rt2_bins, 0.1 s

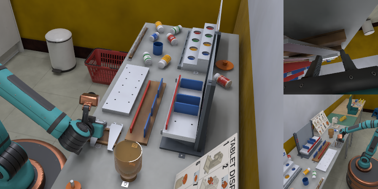R 440 181 24, -9 83 -54, -99 -11 0, 49. Base. Camera 890 -531 868, -26 72 -64, 93 36 2

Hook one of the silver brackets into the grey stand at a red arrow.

0 129 128 136 127 128 127 164 128 128 128
